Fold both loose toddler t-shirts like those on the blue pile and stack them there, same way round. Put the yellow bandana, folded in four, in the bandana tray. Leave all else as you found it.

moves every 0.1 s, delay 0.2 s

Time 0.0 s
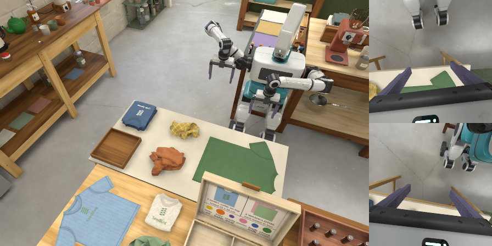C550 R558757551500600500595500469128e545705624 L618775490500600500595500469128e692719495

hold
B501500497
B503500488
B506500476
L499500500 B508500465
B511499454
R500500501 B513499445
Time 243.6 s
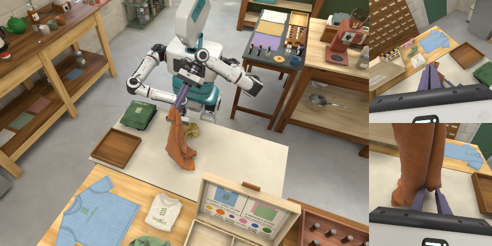C550 R481790442479562424404500526031e423734509 L488708441455569443430512570003e583698467

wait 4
R500501499500500500497
hold
R499501498
R499500498500500500497
R499501497
R499501497500500500497
R499501497
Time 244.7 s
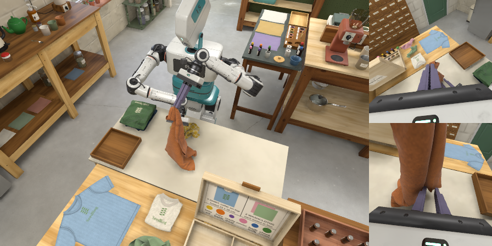C550 R481791442479562424403500526025e423734509 L488708441455569443430512570003e583698467

R499501498500500500497
R499501498
R499500499500500500497
R500500499
R500500500500500500497
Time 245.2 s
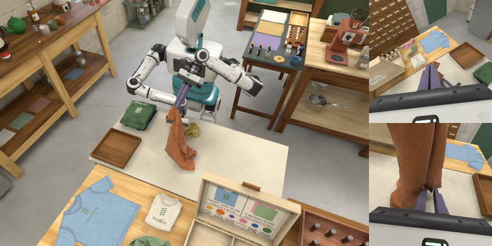C550 R481791440479562424403500526019e423734509 L488708441455569443430512570003e583698467

R500500500
R500500500500500500497
hold
R500500500500500500497
hold
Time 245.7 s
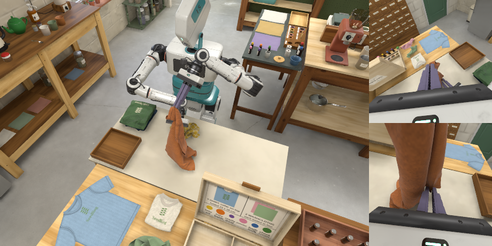C550 R481791440479562424403500526010e423734509 L488708441455569443430512570003e583698467

R500500500500500500497
hold
hold
hold
hold
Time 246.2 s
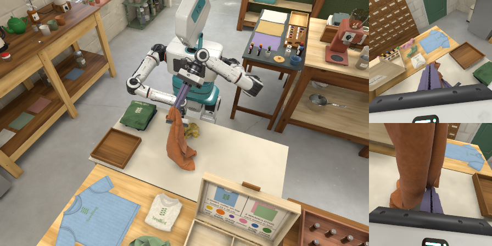C550 R481791440479562424403500526002e423734509 L488708441455569443430512570003e583698467

R500500500500500500507
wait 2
R497496502501498502505 L502498499499501498505
R494492505502495505500 L504495498497503496500
R490486507503492509500 L507491498496505495500
R487480508504491511500 L509489497496506494500
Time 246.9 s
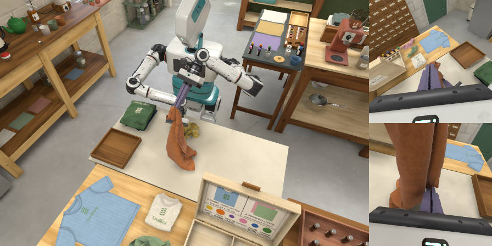C550 R480790440480562424403498524003e423733510 L489707440456570443431514571003e583698467

R485477509504490512500 L511488496495506493500
R484475509505490512500 L512487496494506493500
R483473509505490512500 L512487496495506492500
R483471508504491512500e485469512 L512487496495506492500
R483471508504491512500 L511487496495506493500
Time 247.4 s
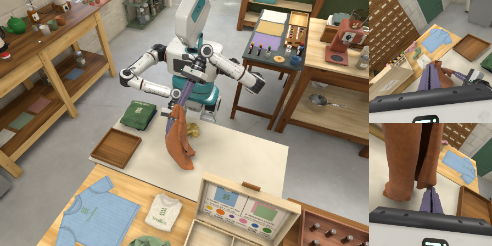C550 R472778445480563425403476505002e415722513 L494701438458570442442529576003e585695469

R484471507504492511500 L513488496496506494500
R484470507504492509500 L513488497496505495500
R484470506504493509500 L513488497496505495500
R484470506503493509500 L512488498496505494500
R485469506503493509500 L512488497496504495500
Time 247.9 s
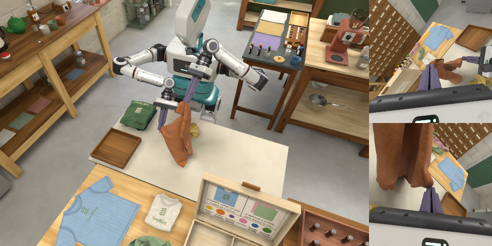C550 R463762449480565426410457487002e407707521 L501695436460570440455542579003e588692471

R486469506503493508500 L511488497497504495500
R487469506503494508500e493480518 L511489498497504495500
R487469505503494508500e494480518 L510489499496505495500
R488468505503493508500 L509489499496505495500
R489468504503493508500 L508490499497504495500
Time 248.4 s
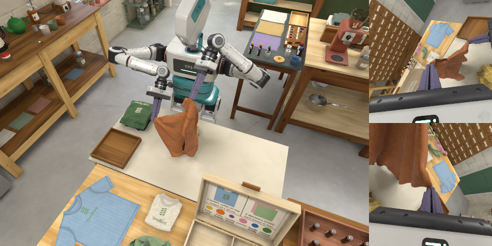C550 R456747452479565427420446475002e401697531 L507689435462570440465550580003e590689472

R489468504503494509500 L507490499497504495500
R490467504503494509500 L507490499496504495500
R491467504503494508500 L507491499496504495500
R491466504503494507500 L506491499497504495500
R492467504503494508500 L505491499497504496500e504492506
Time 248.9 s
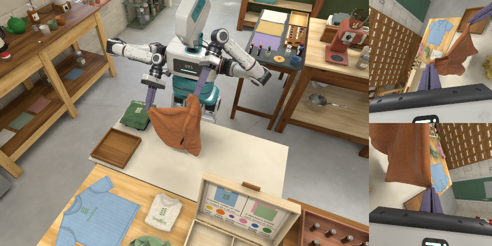C550 R449727455478566428435435461002e399688539 L512683435464569438478558578003e592687474

R492467504502494508500 L505491499497504496500e506491508
R493466504502493508500 L505491499496504495500e504492507
R493466503503493508500 L504491500496505495500e502494505
R493466503503494508500 L502491501497505495500
R495466503502494507500e506486507 L502492500497504495500
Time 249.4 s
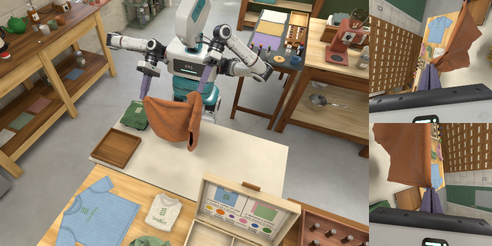C550 R445710457477566429448430451002e399683545 L514678434465569437489564576003e593683477

R495466503502495506500 L501492501496505495500
R495466503502496505500 L501491502496505494500
R495467502502496505500 L501491501496505494500
R495466502501496505500 L500492501496505494500
R496466503501497505500 L500492501495505494500e501493506
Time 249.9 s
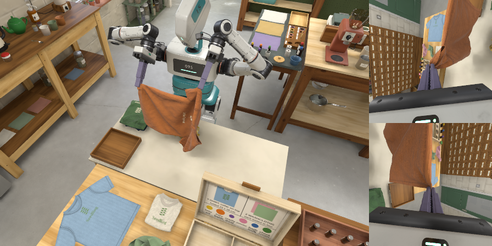C550 R442690459477567430464427442002e403676548 L515673435466568435504570572003e592680479

R497465503501497505500 L500492501495506494500e503491509
R497467503501496505500 L500491502496506495500e502492507
R497473502501497505500 L500493502497505495500
R499480501501498503500 L499496501497503496500
R500490500500499502500
